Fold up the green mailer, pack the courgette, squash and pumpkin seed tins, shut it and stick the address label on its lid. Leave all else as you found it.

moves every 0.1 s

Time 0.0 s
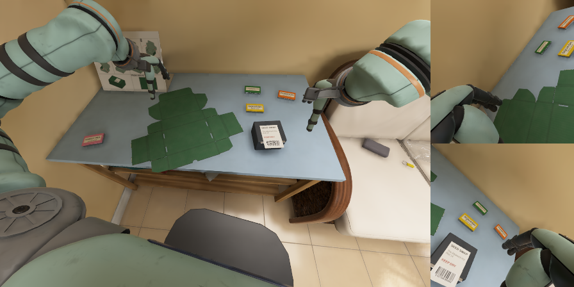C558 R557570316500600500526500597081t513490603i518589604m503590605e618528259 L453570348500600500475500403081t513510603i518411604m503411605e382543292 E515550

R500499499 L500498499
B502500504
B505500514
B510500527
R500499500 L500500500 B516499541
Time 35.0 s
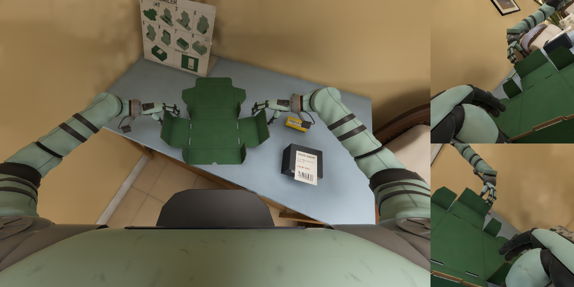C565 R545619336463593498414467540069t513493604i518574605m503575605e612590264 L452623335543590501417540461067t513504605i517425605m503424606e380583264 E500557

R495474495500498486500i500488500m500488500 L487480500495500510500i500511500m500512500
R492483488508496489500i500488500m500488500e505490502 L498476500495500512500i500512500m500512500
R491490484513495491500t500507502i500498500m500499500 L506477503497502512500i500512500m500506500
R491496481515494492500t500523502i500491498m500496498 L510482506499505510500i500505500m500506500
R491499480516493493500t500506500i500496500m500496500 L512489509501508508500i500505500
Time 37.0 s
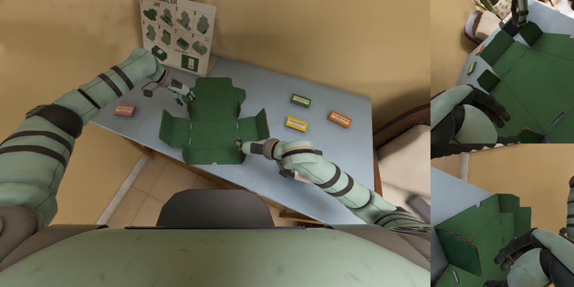C565 R527622307500577564400500500024t513521605i517558606m503558606e610602241 L467622354501600500400501500023t513478604i517443605m503443605e404573296 E500557

R500500499 L500499499
R500505499 L500504499
R501510499 L500510498
R502512499500500499500 L500512498
R502512498 L500512499500500501500
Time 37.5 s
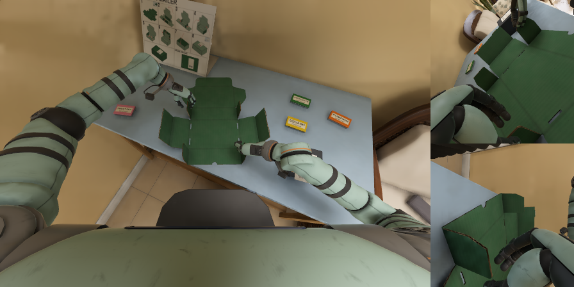C565 R528627308500577564400500500024t512521605i517558606m503558606e609603240 L467626354501600500400501500023t513479604i518443606m503443605e405575295 E500557

R501512498 L499511499
R501511499 L500510499
R500506499 L500506499
R500501499
hold
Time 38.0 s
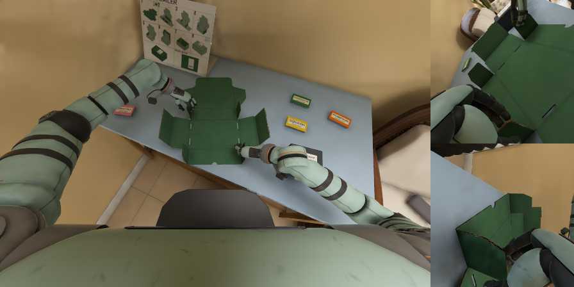C565 R528632307500577564400500500024t512521605i517558606m503558606e609603238 L467631354500600500400500499023t513479604i518443606m503443605e406577295 E500557

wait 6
Rt500507500i500494500m500494500 Lt500496500i500506499m500505500
hold
Rt500506500i500494500m500494500 Li500506500m500505500
Rt500506500i500494500m500494500 Lt500497500i500504500m500505500
Rt500505500i500494500m500494500 Lt500497500i500504500m500505500
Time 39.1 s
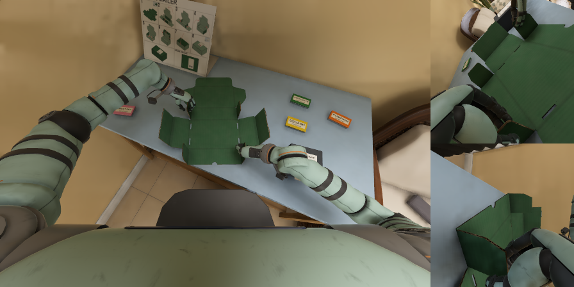C565 R528632307500577564400500500010t513528605i517551606m503551606e609603238 L467630354500600500400500499013t513475604i518449605m504449605e406577295 E500557

Rt500506500i500493500m500494500 Li500505500m500505500
Rt500506499i500493499m500494499 Lt500497500i500504500m500505500
Rt500504499i500496499m500498499 Lt500497500i500505500m500505500
Rt502517493i499489495m500495497 Lt500497500i500505500m500505500
Rt504531483i499480489m501490494 Lt500497500
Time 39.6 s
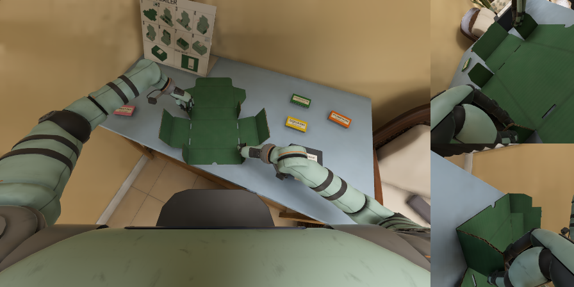C565 R528632307500577564400500500000t513532605i517545606m503545605e609603238 L467630354500600500400500500003t513471604i518455605m503456605e406577295 E500557

Rt506539473i498473483m501487492 Lt499500500m500501499
Rt506537474 Lt501485494i499510495m500505497
Rt506537474m500487492 Lt504470485i498519489m501510494
Lt506462475i497525483m501513492
R500500499 L499500499t506463476
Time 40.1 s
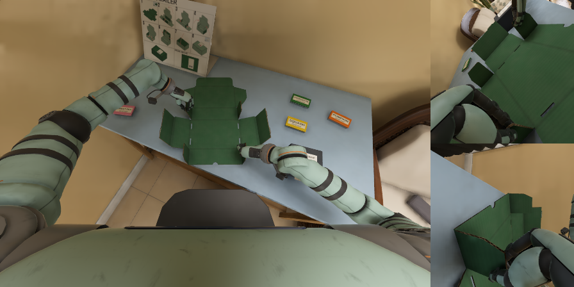C565 R528632307500577564400500500000t513535604i518544605m504544605e609603238 L467631354500600500400500499000t513468604i518459604m506458604e406577295 E500557

R499503500e497503499 L499503499i497524485m499513492
R499504501e497503500 L500503498
Re498502501
R501503503495500500500 L499503497504500501500
R501501507488500500500 L499502493511500502500
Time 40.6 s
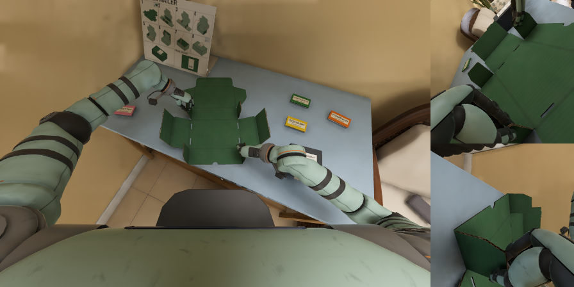C565 R528632308499578562400500499000t513535604i518544605m504544604e609604240 L467631354500600503400500499000t513468603i518459605m504458604e405578295 E500557

R500500510483500499500 L500502489516500502500
R500501512481500499500 L500502488518500502500e478504483
R500501512481500500500 L500503488518501502500
R501502512481500500500 L500504488516501503500
R501503513481500499500e494490530 L500504488515501503500
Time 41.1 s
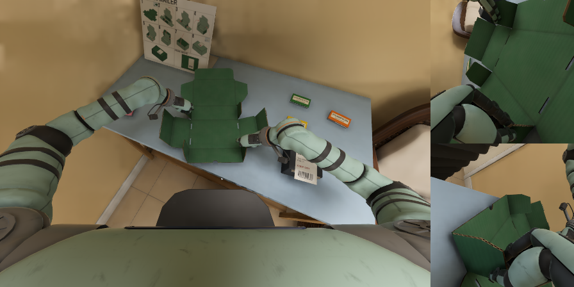C565 R528631312499594533400500499000t513535604i518544605m504544604e610596259 L467631350496594535400496499000t513468604i518459605m504459604e395580286 E500557

R500504513481500499500e492491528 L500505488516501502500
R500504510485500500500 L500504491512501502500
L500503495505500501500
L500503498
hold
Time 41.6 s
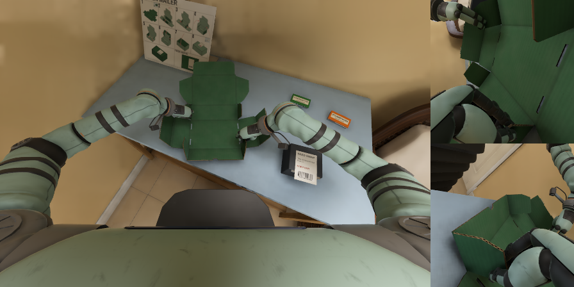C565 R528632316500599514400500499000t513535604i518544605m504544604e608593267 L467631347494586550400494499000t513468604i518459605m504459604e391583280 E500557

Rm501488494
hold
R501505504498500499500 L500504495500500502500
R501507509496500499500 L500505490499500503500t507463475m501511493
R501508512495500500500 L501506488499500503500
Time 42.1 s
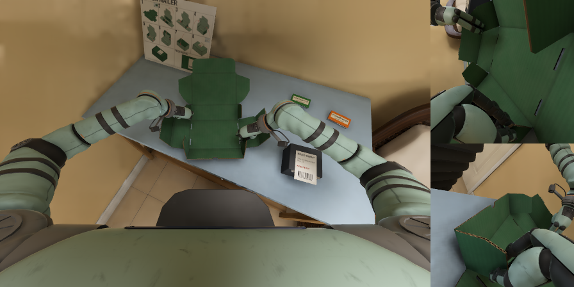C565 R528632317500599511400500499000t513535604i518544605m501544604e607593269 L467632345493586550400492499000t513469604i518459605m503459604e391583280 E500557

R502509512495500500500 L501507488499499503500
R502511510499500499500 L500508488
R501512508503500499500 L500510488498500501500
R501513507504500499500 L500512488
R501513507505500500500 L499512489
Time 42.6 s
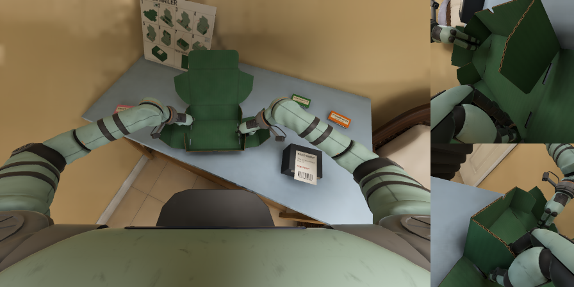C565 R528636323500599510400500499000t513535604i518544605m501543605e604594271 L468635339491586549401490500000t513469604i518459605m503458604e390585277 E500557

R501514505506500500500i498473483m503487492 L499513491
R501513503508500499500 L499514492
R500513502509499499500 L499514493
R500513501508499499500t504537475m500488493 L499514494
R500509500505500499500 L498510496
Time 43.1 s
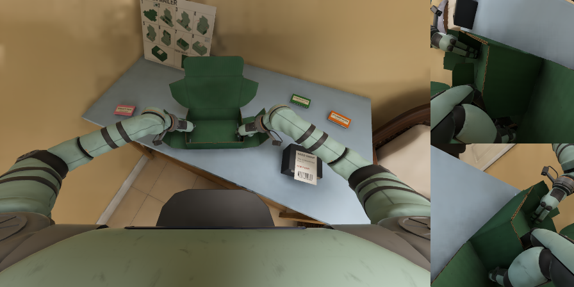C565 R528642326500597523400500499000t514535604i517544605m505543605e603598267 L468641335491587549401490500000t513468603i518459605m503458604e390589274 E500557

L498505498
R500504499501500500500
hold
hold
L496504499504499495500
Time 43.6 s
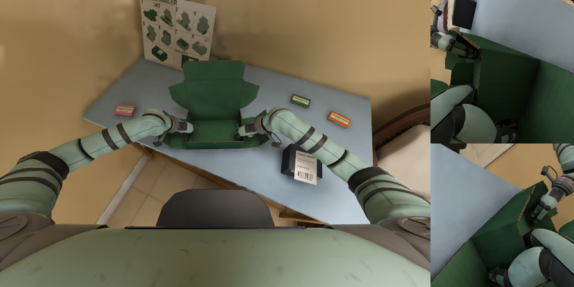C565 R528642326500597525400500499000t514535604i517544605m506543605e603598266 L468642335491587549401490500000t513468603i518459605m503457604e391589274 E500557

L495506498509499490500
L501504498508499493500
L508503499506499497500
L512503500506500499500
L513502501507500500500
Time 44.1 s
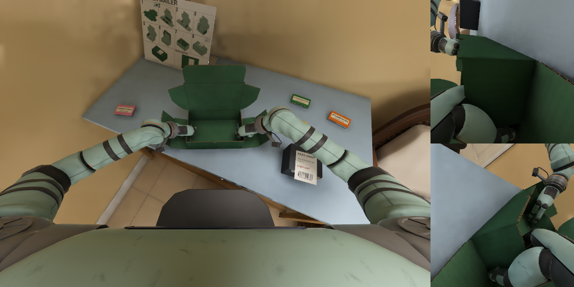C565 R528642326500597525400500499000t514535604i517544605m506543605e603599267 L471643335500579561400500499000t513467603i518458605m503458604e391595266 E500557

L509501503510500501500
L505501503512500501500t505465477i497526483m501511494
L502501502508500500500
hold
hold
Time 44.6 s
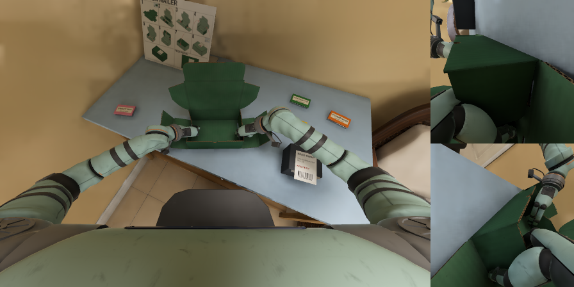C565 R528642326500597525400500499000t514535604i517544605m506543605e603599267 L473642336499571570400500499000t515466602i518457605m504458605e394600263 E500557

hold
Rt501524487i499483491m498492495 Li497528482m500512493
Rt500504499i500497499m500499500
Rt500499500i500501500m501501500
Rt500499500i500501500m502501500
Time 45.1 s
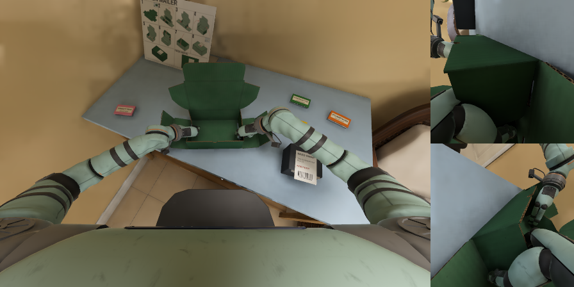C565 R528643326500597525400500499000t514533604i517546605m506545606e603599267 L473642336499571570400500499000t515466602i518457605m505458605e394600263 E500557

Rt500499500i500501500m501502500
R500501500t500498500i500502500m500502500
Rt500492500i500507500m500508500 Lt503467478
Rt500484500i500515499m499512499
Rt500475500i500519499m499514500
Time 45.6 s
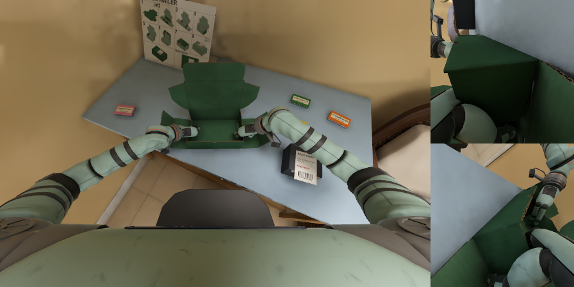C565 R528643326500597525400500499016t513526603i517555605m506555605e603599266 L473642336499571570400500499000t515466602i518457605m505458605e394600263 E500557

Rt500470499i500519500m500516500
Rt500474498i500515500m498512500
Rt500482498i500510500m498507500
Rt500490499i500505500
Rt500504502i500499501
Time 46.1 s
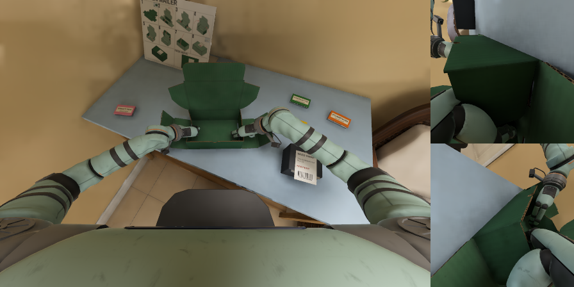C565 R528643326500597525400500499062t513496602i517572605m504569605e603599266 L473642336499571570400500499000t515466602i518457605m505458605e393600262 E500557

R500497499t500509502i500497501
R500490497
R499481495500501501500
R499470494499503502500t500505501
R502461494498505503500t500505501i500497500m500498500e511488502
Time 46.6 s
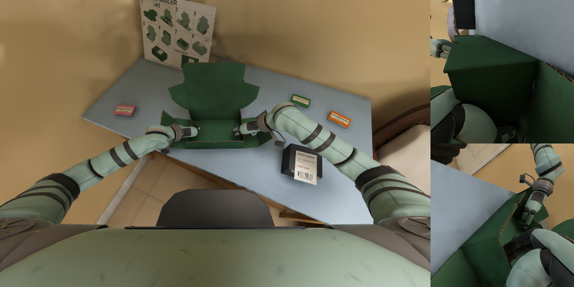C565 R528633324499597525400498503050t513507605i517569606m504569605e606596267 L473642336499571570400500499000t515466602i518457605m505458605e393600262 E500557

R505456495497508506500t501514499i500491499m500495499
R509459497496511508500t500502500i501500500m500501500
R513472499494513508500m500502500
R516484501493514508500 Lt502467479m500513492
R518489502494515508500i500502500
